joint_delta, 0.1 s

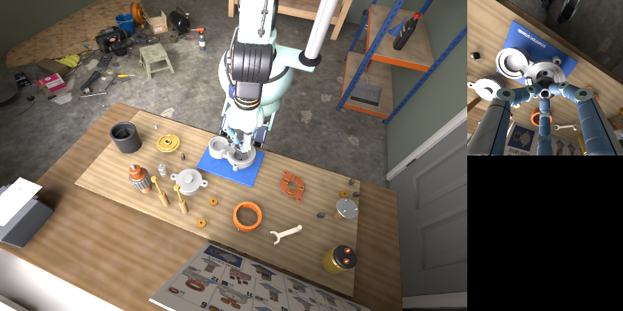R joints -14 15 117 -3 39 -74, 390 104 927, 0 0 -100, -1 100 0, 16, tips 0 -15 146, 14 8 145, -14 7 144. Torso joints 251. Base. Camera 782 206 1438, -54 -17 -82, -36 93 4

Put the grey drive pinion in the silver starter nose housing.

R501521507498472502485t499511494i489494495m514490490
